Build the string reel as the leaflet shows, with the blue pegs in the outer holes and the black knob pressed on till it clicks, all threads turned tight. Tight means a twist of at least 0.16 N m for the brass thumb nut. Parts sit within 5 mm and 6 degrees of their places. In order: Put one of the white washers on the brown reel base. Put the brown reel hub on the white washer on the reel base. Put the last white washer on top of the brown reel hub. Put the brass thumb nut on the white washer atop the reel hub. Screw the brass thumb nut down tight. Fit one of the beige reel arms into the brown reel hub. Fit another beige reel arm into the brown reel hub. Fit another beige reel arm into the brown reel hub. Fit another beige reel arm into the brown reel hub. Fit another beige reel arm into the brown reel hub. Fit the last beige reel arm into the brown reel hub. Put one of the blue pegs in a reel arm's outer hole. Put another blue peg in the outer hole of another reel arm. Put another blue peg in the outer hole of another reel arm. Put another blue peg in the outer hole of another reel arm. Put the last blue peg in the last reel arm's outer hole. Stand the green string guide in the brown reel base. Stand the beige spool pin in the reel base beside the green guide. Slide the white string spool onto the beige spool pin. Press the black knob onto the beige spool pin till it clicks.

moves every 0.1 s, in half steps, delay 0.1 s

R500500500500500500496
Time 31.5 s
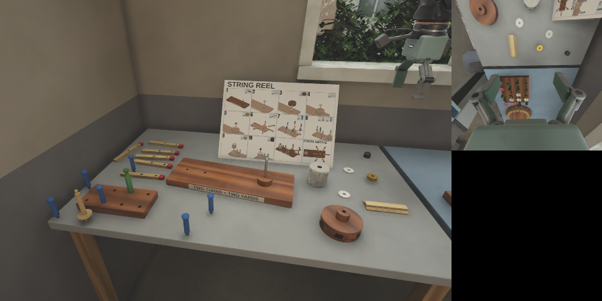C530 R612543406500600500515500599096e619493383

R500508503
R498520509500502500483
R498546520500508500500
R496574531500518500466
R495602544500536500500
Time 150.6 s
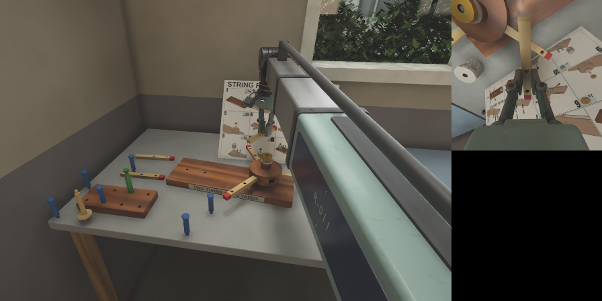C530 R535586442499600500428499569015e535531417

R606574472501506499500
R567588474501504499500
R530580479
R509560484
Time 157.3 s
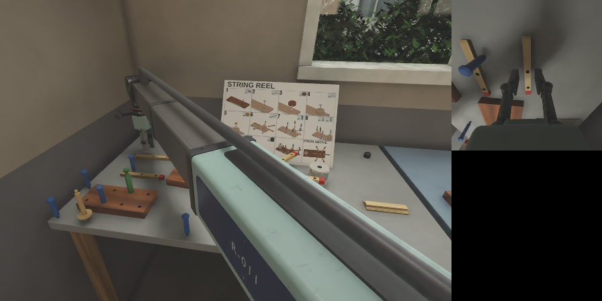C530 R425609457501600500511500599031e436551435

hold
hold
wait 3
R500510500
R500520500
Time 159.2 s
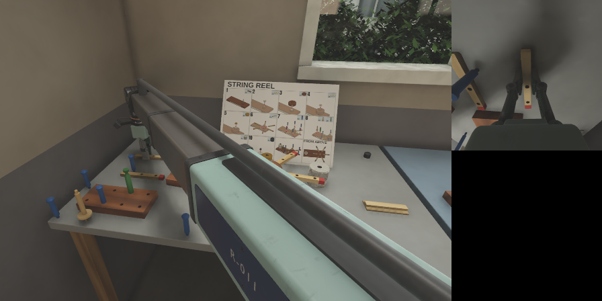C530 R423617457500600500511500599015e435559435

hold
R499486499
R503468497
R522444482500502500500
R546428461500506500500
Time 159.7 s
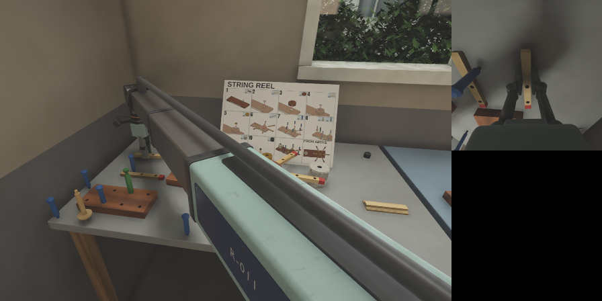C530 R423615457500600500511500599015e435557435

R579428434500512500500
R602440415500520500500
R619458402500530500500
R624468397500538500500
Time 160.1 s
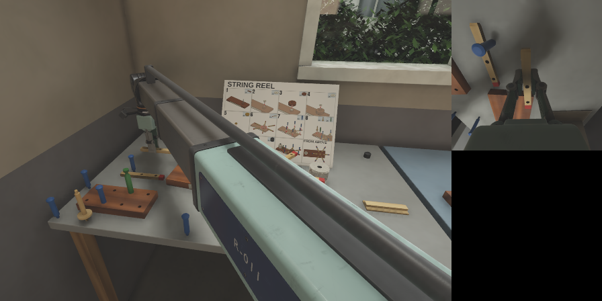C530 R436604447500600500518500598015e445547427

R627474394500546500500
R628478395500550500500
R627480394499552499500
R628482395499554499500
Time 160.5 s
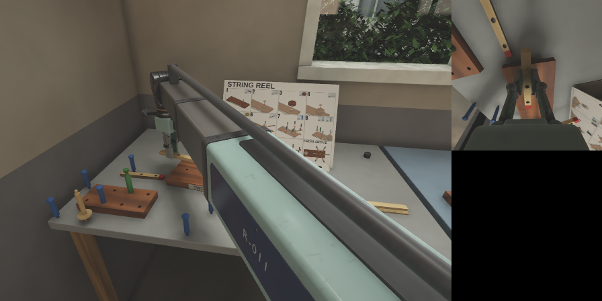C530 R456600430499600500542500591015e464543409

R627482394499554499500
R630482393500554500500
R628484392500554500500
R630488393500554500500
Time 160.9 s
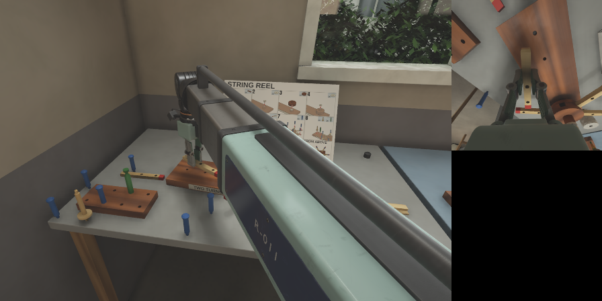C530 R477597412499600500568500574015e483541391

R628490395499554499500
R630492396499552499500
R631494398499552499500
R634500403499548499500
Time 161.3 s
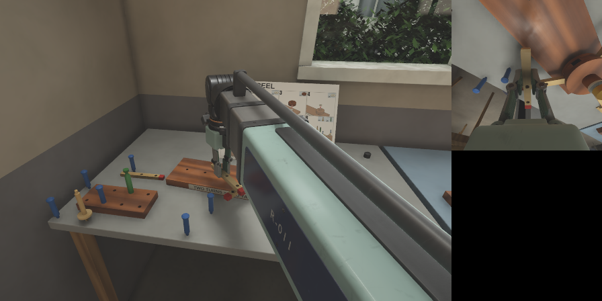C530 R498595395499600500586501550015e502539373

R639510416499542499500
R640522433500534497500
R630534464500524497500
R613540495501516499500
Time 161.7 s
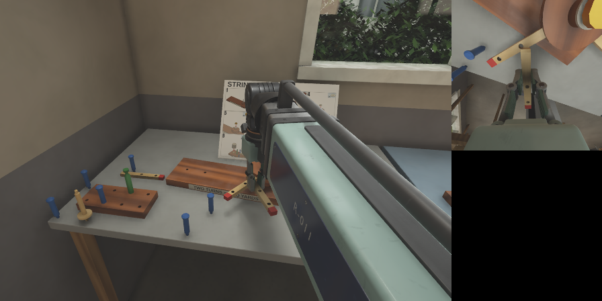C530 R521597382499600500596501529015e521540358

R584536514
R556528519
R529516513
R513508506499500499500
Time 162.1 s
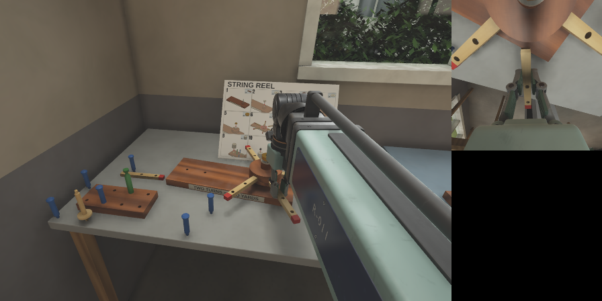C530 R534602383500600500597500524015e534545358

hold
hold
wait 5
R500500503
R503500506500496500500
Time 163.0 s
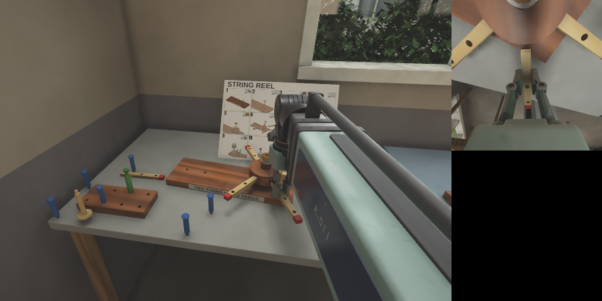C530 R535603384500600500597500524015e535546359

R503500511500494500500
R502500513
R498500514
R498500514
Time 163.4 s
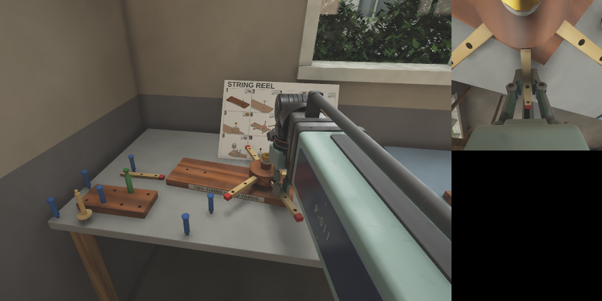C530 R536603385500600500597500526015e535546360

R495500514
R495500514
R495500514
R495498514500502500500
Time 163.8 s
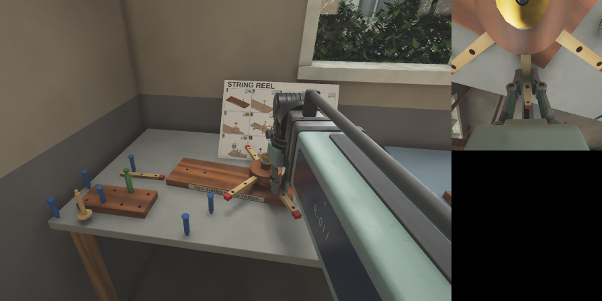C530 R535603388500600500596500526015e535546363

R496500513
R495500514
R495500514500502500500
R495500514
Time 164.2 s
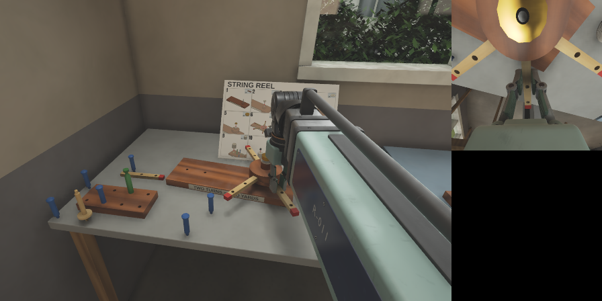C530 R534603390500600500597500525015e534546365

R495500514500502500500
R496500513
R495500514500502500500
R496500513
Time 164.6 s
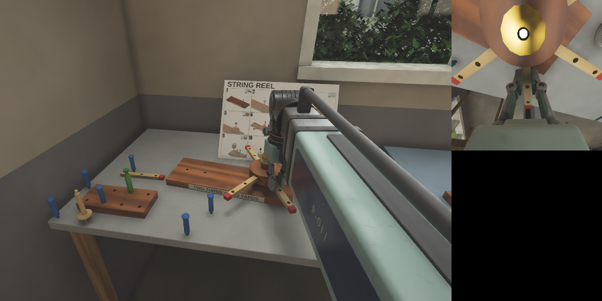C530 R533603392500600500597500524015e533546368

R495500512
hold
R499500504
hold
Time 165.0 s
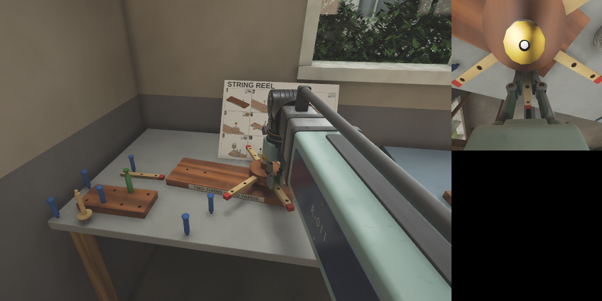C530 R533603394500600500597500524015e533546369

hold
R500500500501500501512
hold
hold
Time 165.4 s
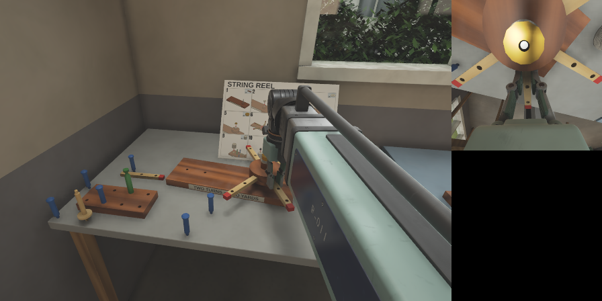C530 R533603394500600500597500524015e533546369

hold
R500498500
R500488500
R500474500
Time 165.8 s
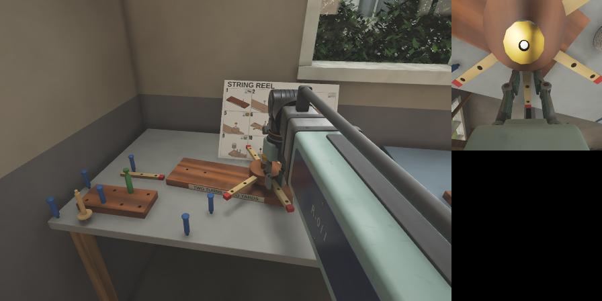C530 R533603394500600500597500524027e533546369

R497452500
R494432500
R469432499500498500500
R436450496500496500503
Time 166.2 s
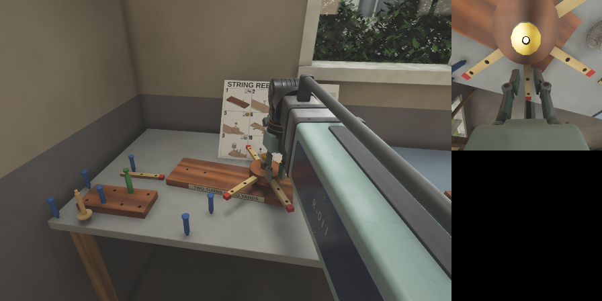C530 R532595394500600500597500524027e533540369

R393472492499486499500
R362488491500476500500
R341494496500462500500
R335498503500452500500
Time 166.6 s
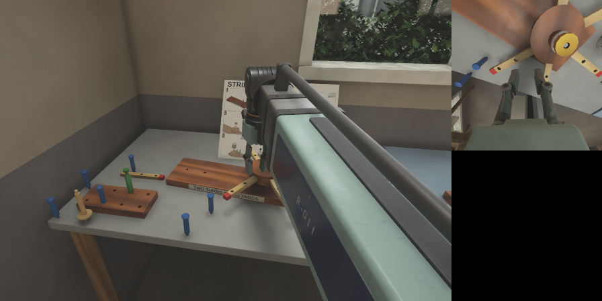C530 R516590393500600500595500532030e521535368

R334500522500442500500
R338500539499438501500
R346502560499436501500
R352502576499436501503
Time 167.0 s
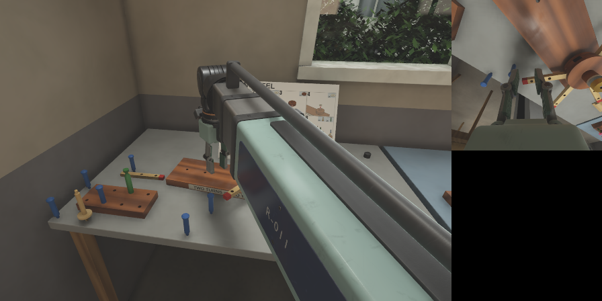C530 R489590396501600500580500560030e499535371

R357508586501436501503
R358516590501436501503
R358530585501436501500
R358542579499436501500
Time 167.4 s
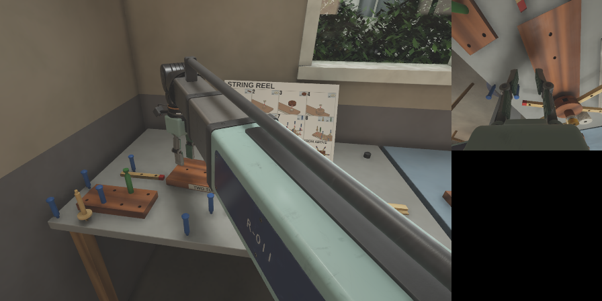C530 R466591410501600500554500584033e478535385

R357554568499442501500
R358564560499450501500
R369568549501462501500
R383564539501474501500
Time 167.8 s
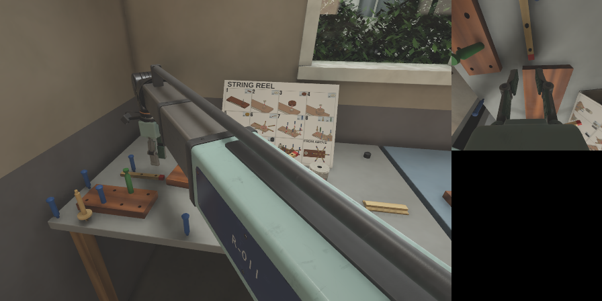C530 R442600421500600499524501597033e457542398

R411552527
R437536519501494501500
R464522510
hold
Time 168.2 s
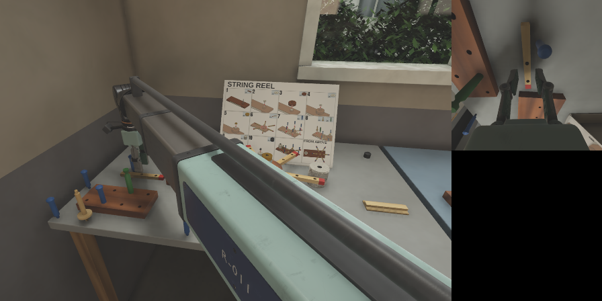C530 R427608426500600500516500599033e440551405

R494504503500500500500
hold
R500500500
hold
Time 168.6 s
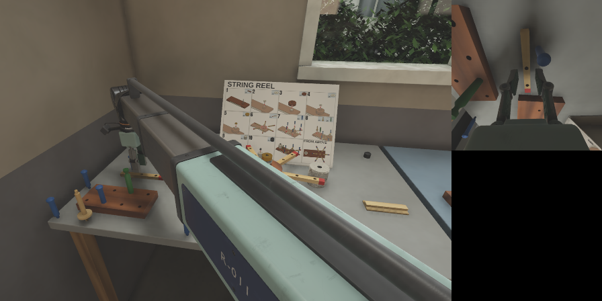C530 R427609426500600500516500599033e440551405

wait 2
R500510500
R500520500
R500534500
R500542500
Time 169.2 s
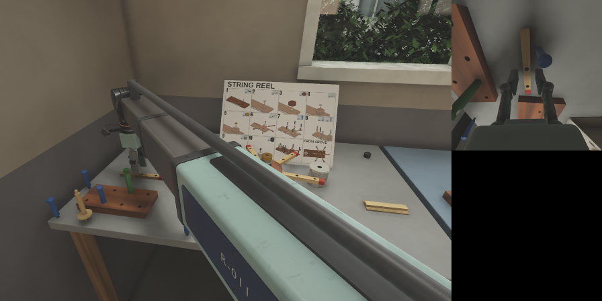C530 R427612426500600500516500599033e440553405

R500540500
R500532500
R500520500
hold
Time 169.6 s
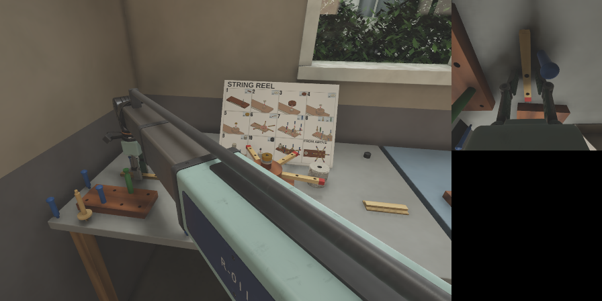C530 R427617426500600500516500599033e440558405

hold
R500500500500500500475
hold
hold
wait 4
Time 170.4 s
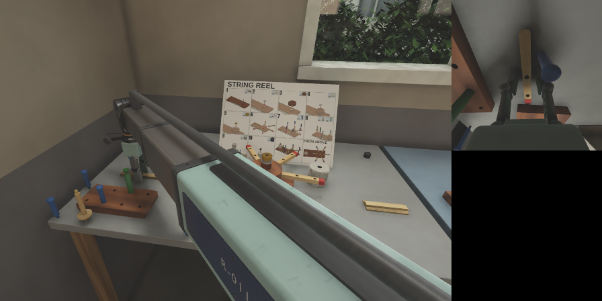C530 R427618426500600500516500599030e440559405

hold
hold
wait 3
R500484500
R501468499
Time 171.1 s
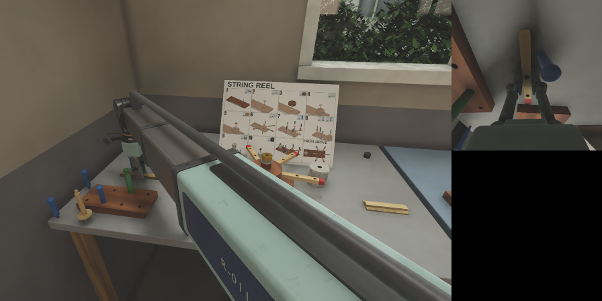C530 R427618426500600500516500599016e440559405

R504442493500502500500
R511426483500508500500
R528430455500526500500
R545444427500550500500
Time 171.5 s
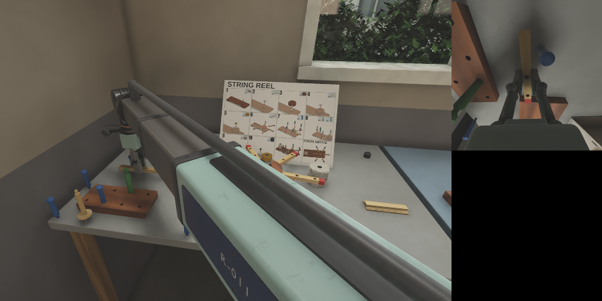C530 R428609425500600500518500598016e440552404

R558470407500582500500
R562484405500606500500
R564494412499622501500
R566498422499628501500
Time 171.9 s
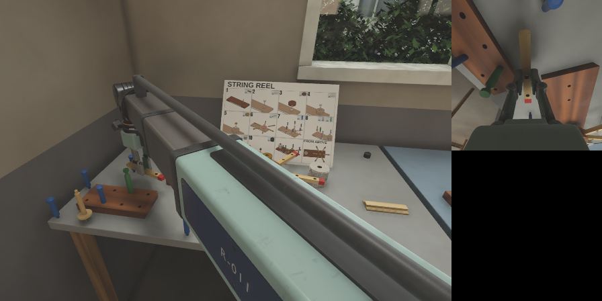C530 R436603411500600501559500581016e448546391

R572500439499632501500
R580500457499632499500
R586500486499634499500
R587500512499632499500
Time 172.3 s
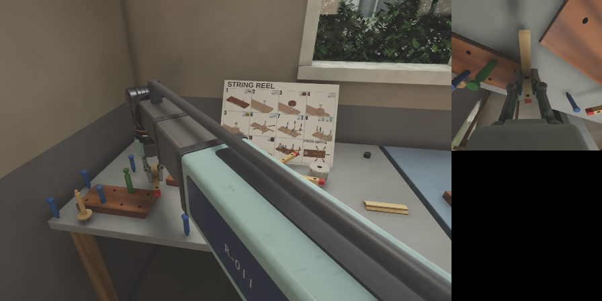C530 R448603401500600500598500521016e460546380

R582500537500634500500
R577500552500632500500
R572500560500632500500
R574500562500632500500
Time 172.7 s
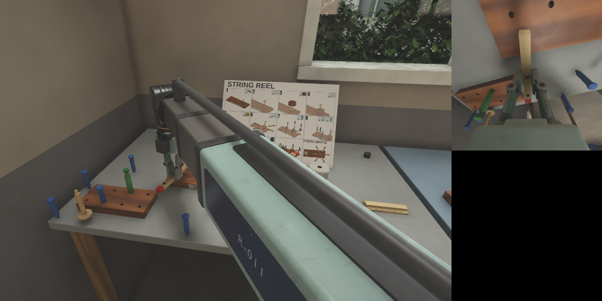C530 R462603406500600500586500449016e471546383

R575500557500632500500
R583500551501632499500
R593500544501628499500
R602500536501618499500
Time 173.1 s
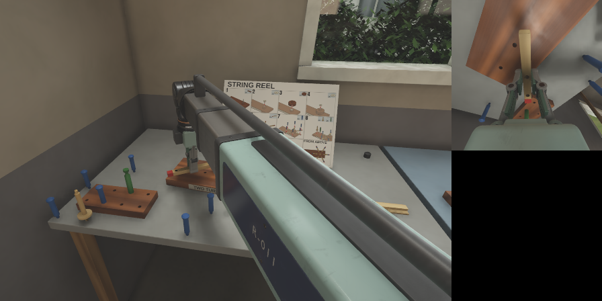C530 R474603416500600500529500404016e482546391

R606500526500596500500
R603500515500570500500
R582500505500542500500
R559500500
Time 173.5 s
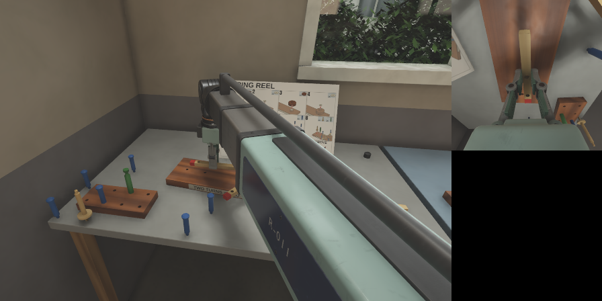C530 R491603420499600500477500403016e496546396

R533500500
R516500501499502499500
hold
hold
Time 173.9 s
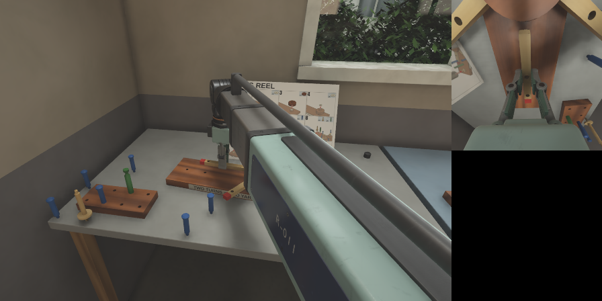C530 R497603420500600500472500404016e502546395

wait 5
R501500499
R506502497
R510502498
R513502498
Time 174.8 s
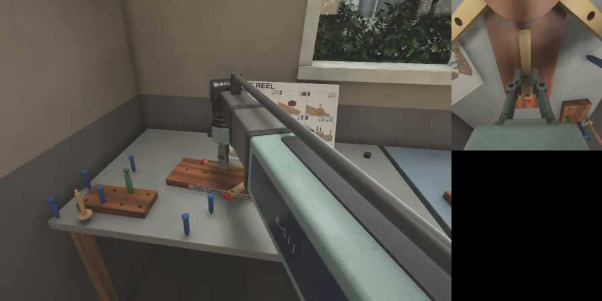C530 R497603420500600500472500404016e502546396

R514500497
R514500497
R515500495
R514500497
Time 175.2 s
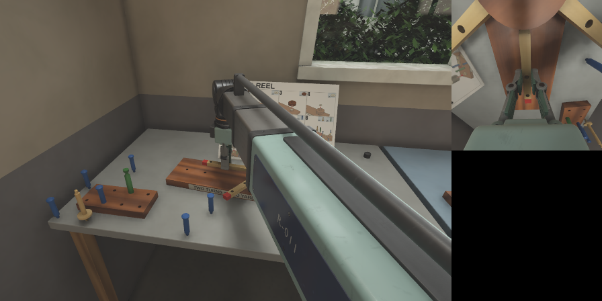C530 R499603419500600500472500404016e504546395

R514500497
R514500497
R514500497
R513500495
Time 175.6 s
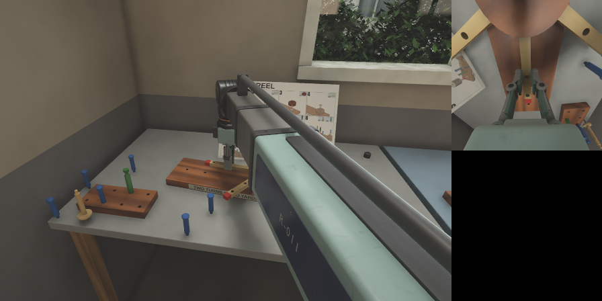C530 R501603419500600500472500404016e506546394

R513500495
R513500495
R514500497
R514500497
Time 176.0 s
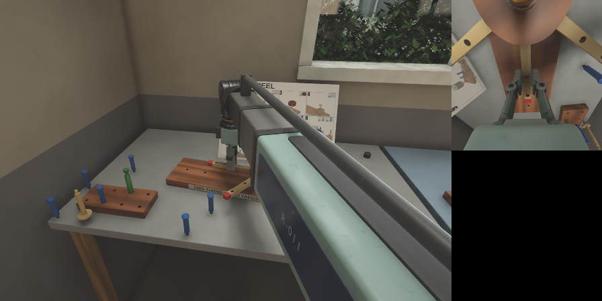C530 R504603418500600500472500404016e508546393

R515500495
R515500495
R513500495
R507500498
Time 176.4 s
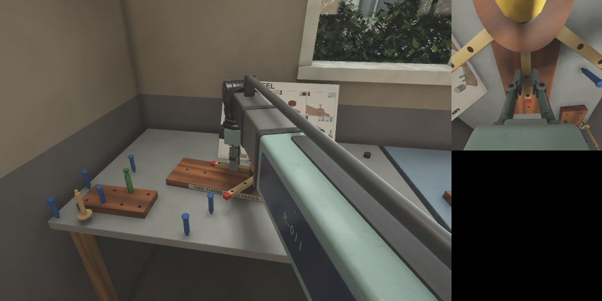C530 R506603417500600500472500404016e510546393

hold
hold
R500500500500500500511
hold
hold
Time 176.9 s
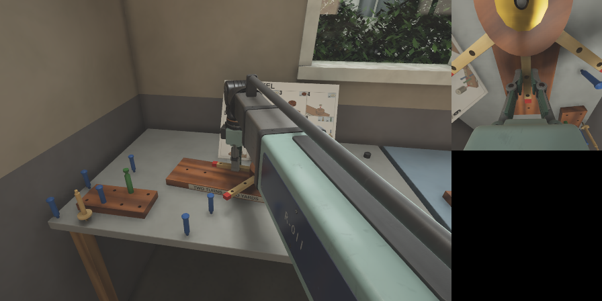C530 R507603417500600500472500404016e511546393

hold
R500498500
R500482500
R499464499
